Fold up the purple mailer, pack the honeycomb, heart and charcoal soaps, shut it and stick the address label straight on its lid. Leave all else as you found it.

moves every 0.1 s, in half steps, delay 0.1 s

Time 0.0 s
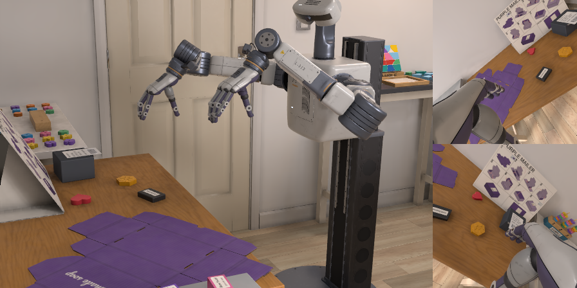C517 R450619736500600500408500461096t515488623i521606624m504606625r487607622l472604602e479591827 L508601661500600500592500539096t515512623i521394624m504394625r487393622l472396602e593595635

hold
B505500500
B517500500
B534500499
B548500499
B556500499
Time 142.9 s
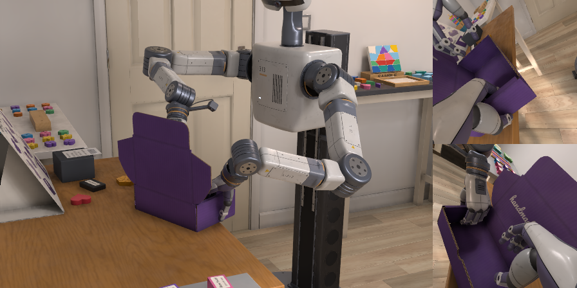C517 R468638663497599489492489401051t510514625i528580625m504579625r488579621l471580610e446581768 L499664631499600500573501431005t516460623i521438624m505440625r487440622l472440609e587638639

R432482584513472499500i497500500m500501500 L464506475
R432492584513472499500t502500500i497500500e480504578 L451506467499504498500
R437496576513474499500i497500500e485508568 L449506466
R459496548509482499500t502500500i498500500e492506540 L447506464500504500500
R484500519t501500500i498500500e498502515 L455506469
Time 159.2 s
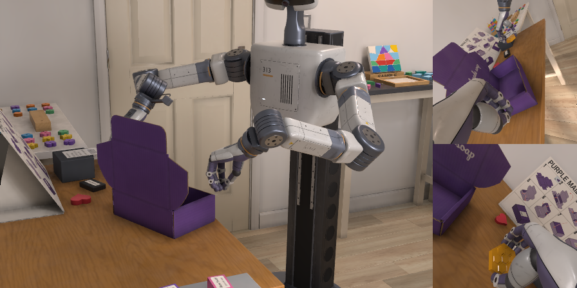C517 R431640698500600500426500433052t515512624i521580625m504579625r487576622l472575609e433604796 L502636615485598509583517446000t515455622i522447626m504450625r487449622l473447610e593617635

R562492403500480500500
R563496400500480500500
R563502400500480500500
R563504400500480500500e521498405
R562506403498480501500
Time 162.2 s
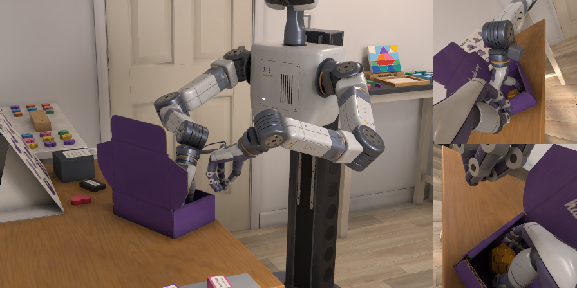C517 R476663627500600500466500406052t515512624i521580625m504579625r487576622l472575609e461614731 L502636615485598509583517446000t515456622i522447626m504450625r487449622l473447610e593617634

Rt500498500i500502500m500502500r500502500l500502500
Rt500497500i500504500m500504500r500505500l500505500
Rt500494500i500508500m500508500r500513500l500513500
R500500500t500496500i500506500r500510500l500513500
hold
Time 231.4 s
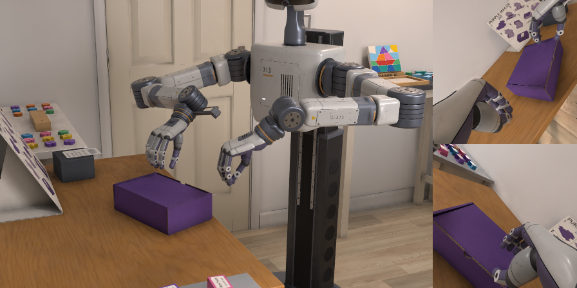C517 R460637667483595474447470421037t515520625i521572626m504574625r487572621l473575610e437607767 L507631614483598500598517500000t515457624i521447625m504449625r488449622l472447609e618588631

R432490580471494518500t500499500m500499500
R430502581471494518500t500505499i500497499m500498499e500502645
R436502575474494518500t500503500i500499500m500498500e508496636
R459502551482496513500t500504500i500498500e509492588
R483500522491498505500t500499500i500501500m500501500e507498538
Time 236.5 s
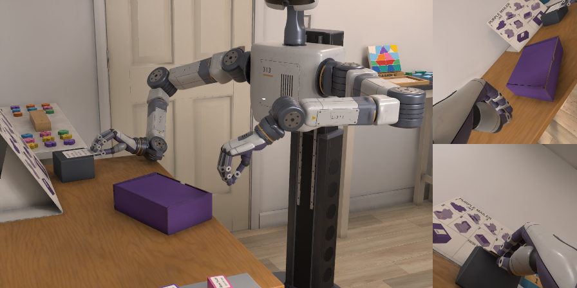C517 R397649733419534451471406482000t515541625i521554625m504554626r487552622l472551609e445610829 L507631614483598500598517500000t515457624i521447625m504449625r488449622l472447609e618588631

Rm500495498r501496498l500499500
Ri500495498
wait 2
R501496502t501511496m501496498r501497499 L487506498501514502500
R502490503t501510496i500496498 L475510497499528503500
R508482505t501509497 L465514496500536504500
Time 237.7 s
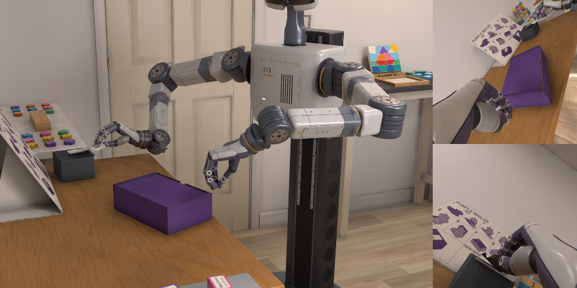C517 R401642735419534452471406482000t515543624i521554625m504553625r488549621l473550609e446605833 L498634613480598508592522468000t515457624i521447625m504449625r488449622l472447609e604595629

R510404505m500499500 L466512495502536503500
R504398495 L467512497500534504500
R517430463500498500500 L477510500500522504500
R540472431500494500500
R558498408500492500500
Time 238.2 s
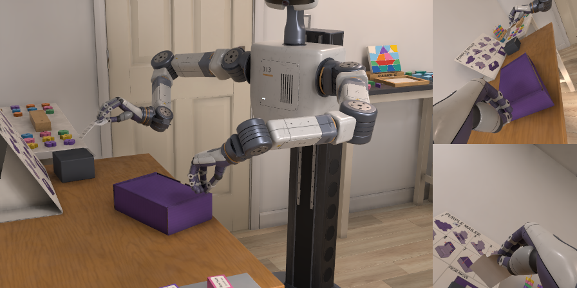C517 R404622734419534452471406482000t515542624i521555625m504553626r488550621l473550609e448596838 L490637613479597515579526444000t515457624i521447625m504449625r488449622l472447609e587598630

R560504407498494501500e470564429 L502500499
R561504408498494501500
R561504408500492500500
R561504408500492500500
R559504410500494500500e488556409
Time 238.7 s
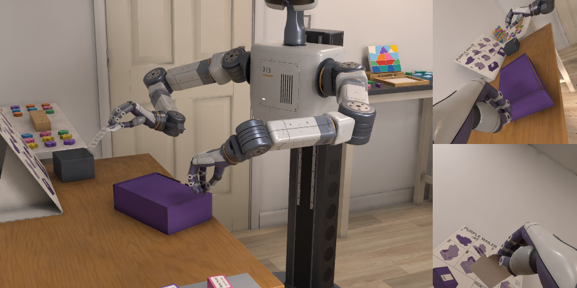C517 R419622712423534447472406481000t515542624i521555625m504553626r488550621l473550609e441611821 L490637613479597514579526444000t515457624i521447625m504449625r488449622l472447609e587598630

R560502407500494500500e494554403
R560502407500492500500e499546402
R559504410500492500500e506544403
R559504410500492500500e510540402
R559504410500494500500e516536403
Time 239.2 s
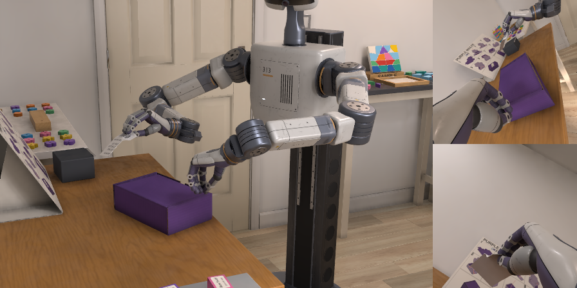C517 R434622689426534442473406479000t515542624i521555625m504553626r488550621l473550609e441624798 L490637613479597514579526444000t515457624i521447625m504449625r488449622l472447609e587598630

R561502408500494500500e521530400
R561502408500492500500e525526403
R559504410500492500500e528522408
R559504410500492500500e532518407
R561502408500494500500e538514409
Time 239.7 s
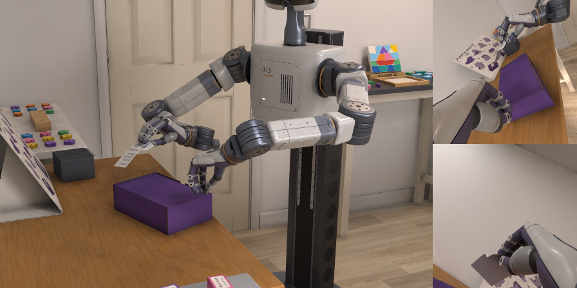C517 R448623667429534438474406478000t515542624i521555625m504553626r488550621l473550609e446631774 L490637612479597514579526444000t515457624i521447625m504449625r488449622l472447609e587598630

R561504408500492500500e542510411
R557502413500492500500e541506418
R536502445e527502448
R516500476
hold
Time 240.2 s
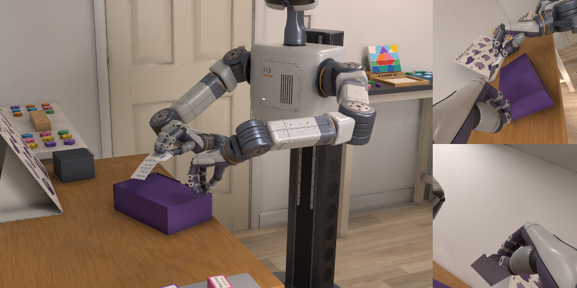C517 R462624646432534435476406476000t515542624i521555625m504553626r488550621l473550609e455634754 L490637612479597514579526444000t515457624i521447625m504449625r488449622l472447609e587598631

hold
hold
hold
R500500500505496504500
R502500499511492510500
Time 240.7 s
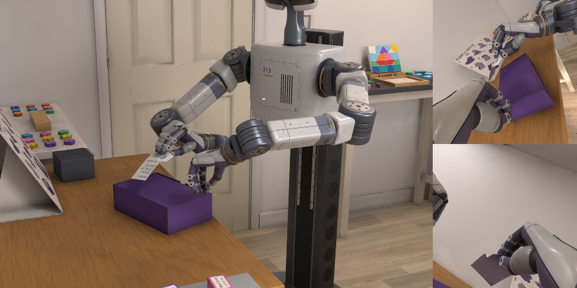C517 R462624646432534435476406476000t515542624i521555625m504553626r488550621l473550609e455634754 L490637612479597514579526444000t515457624i521447625m504449625r488449622l472447609e587598630

R502500499516490514500
R503502498516490514500
R503502498516490514500
R503502498513492513500
R502498499508494509500
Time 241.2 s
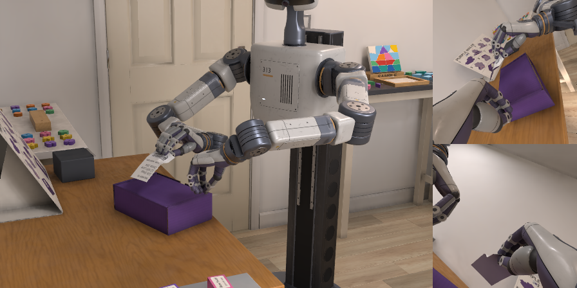C517 R463624645434535433487407465000t515542624i521555625m504553626r488550621l473550609e452631756 L490637613479597514579526444000t515457624i521447625m504449625r488449622l472447609e587598630

hold
R500500500
hold
hold
hold
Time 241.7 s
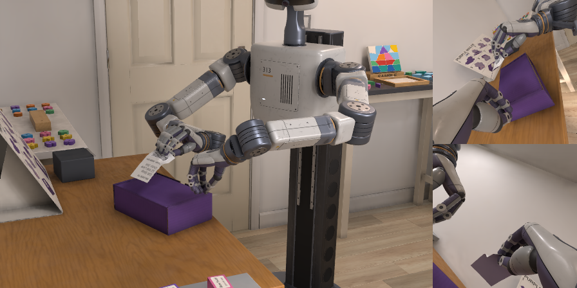C517 R463624645434534433492408461000t515542624i521555625m504553626r488550621l473550609e450629757 L490637613479597514579526444000t515457624i521447625m504449625r488449622l472447609e587598630

R500508500 L490500506
R500518500 L479500515
R500524500e503504501 L472502519500502500500
R500524500 L472502519
R501526502 L472502519
R504530502 L472500519
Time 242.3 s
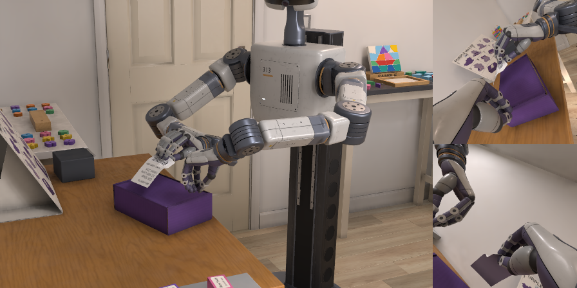C517 R463628645434534433492408461000t515542624i521555625m504553626r488550621l473550609e451630757 L485637616479597515578526444000t515457624i521447625m504449625r488449622l472447609e583599631

R507530507 L472500519
R512528512 L472500519e482494504
R514528515 L472502519
R516528514 L474500518
R513530513 L473502521
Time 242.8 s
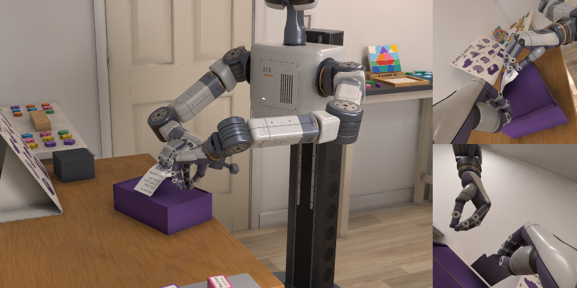C517 R465635647434534433492408461000t515542624i521555625m504553626r488550621l473550609e453634759 L479638620479597515578526444000t515457624i521447625m504449625r488449622l472447609e579598632

R511530510e505510504 L472500519
R510532508 L472502519
R509530506 L475500517
R505520504 L484500512
hold
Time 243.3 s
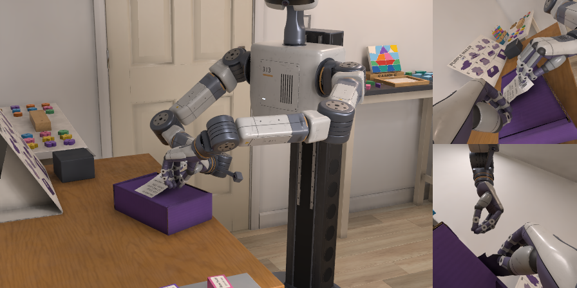C517 R468642650434534433492408461000t515542624i521555625m504553626r488550621l473550609e455637760 L472638625479597515579526444000t515457624i521447625m504449625r488449622l472447609e574599634

hold
hold
L479500520
L460502541
L447504559e461498512
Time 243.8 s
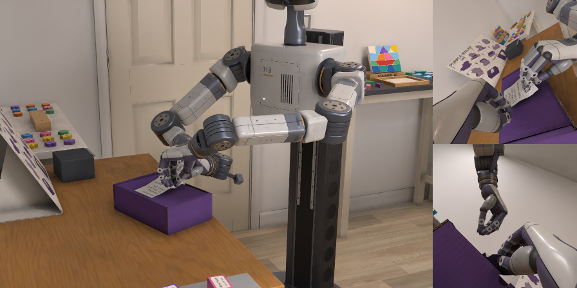C517 R468643650434534433492408461000t515542624i521555625m504553626r488550621l473550609e455637760 L469638628479597515579526444000t515457624i521447625m504449625r488449622l472447609e572599634

L449510555e466496514
L456526546
L465542535500500500500
L480544521
L492532510
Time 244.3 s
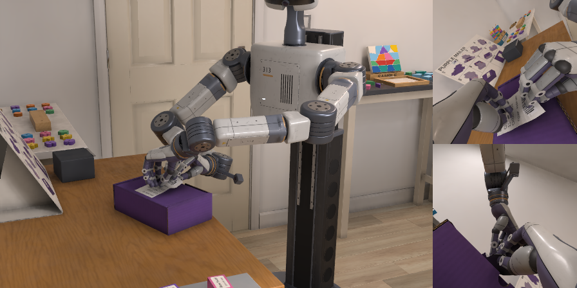C517 R468643650434534433492408461000t515542624i521555625m504553626r488550621l473550609e455638760 L458644639479597515578526443000t515457624i521447625m504449625r488449622l472447609e564600638

L500522500
R503498501 L502524499t501495498i499504498m500501499r500504500l500504500
R503494501t501507498i500496499m500498499 Lt501495499
R501492502t501506498i500497499
R501492502t500503499i500499500m500500499
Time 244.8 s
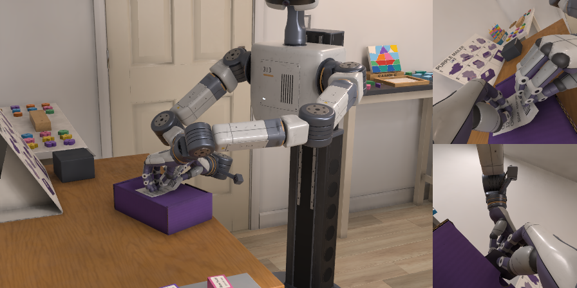C517 R468643650434535433492408461000t515540625i521554625m504552625r488550621l473550609e455637760 L458646639478597515578526444000t515454623i521446626m504448625r488452622l472451609e563602639

Rt500500499i500502500m500502500r500501500l500501500 Lt500498499i500505499
Rt500498500i500504500m500504501r500504500l500504500
Rt500498499i500507500m500506501r500506500l499505500 L498518501
Rt500495498i500508500m500509500r500509500l500514500
Rt500496497i500505500r500509500 Lt500497500i499506498
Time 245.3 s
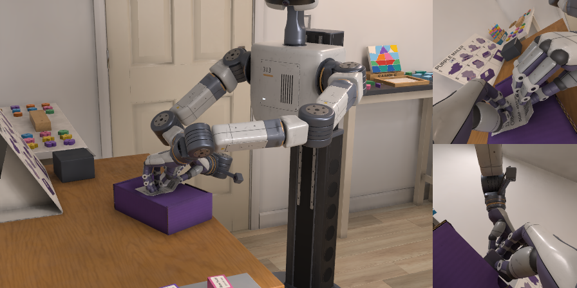C517 R468643650434534433492408461011t515532626i521559625m504557626r488555621l472554609e455637760 L458646640478597515578526444000t515454623i521446626m504448625r488453622l472451609e563603639

Rl501507500
Rt500502498l500503500
Rt500504499l500501500
R503498501t500505499
R509498506t500506499
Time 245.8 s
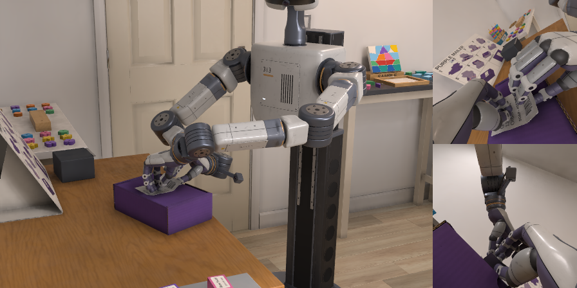C517 R468643650434534433492408461021t515527624i521562625m504563625r488563621l473565609e455637760 L458646640478597515578526444000t515454623i521445626m504448625r488453622l472451609e563603639

R515496512t500506499
R520496518t500507499 Lt500497499
R523494521t500508499
R524494520e500502504
R517498516t500500501e499500503
